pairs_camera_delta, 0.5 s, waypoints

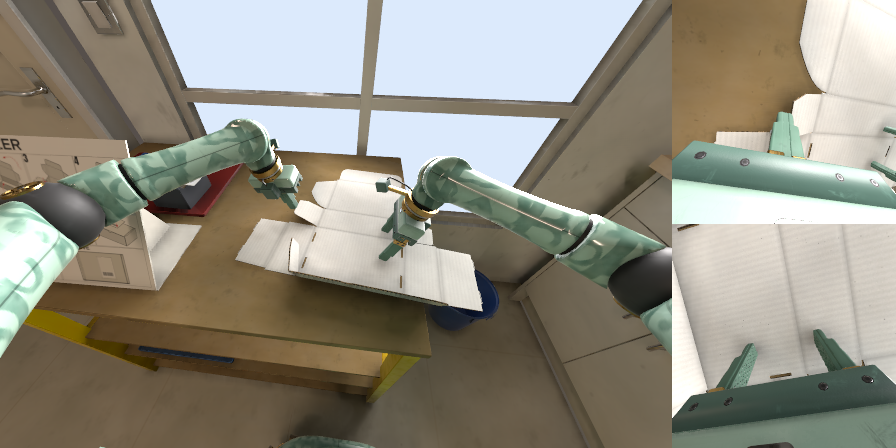R 123 43 559, -34 60 73, 21 -71 67, 79. L -117 -54 611, 26 52 81, 94 5 -34, 0. Base. Camera 1251, 0 -69 -72

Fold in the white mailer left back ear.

R: position x=-2 y=+8 z=+10 rotation rx=+0.0 ry=-0.4 rz=-0.4 grip=+1 | L: position x=+15 y=-3 z=-7 rotation rx=+0.0 ry=+2.1 rz=-0.9 | base forward=+0 left=+0 turn_left=+0.0
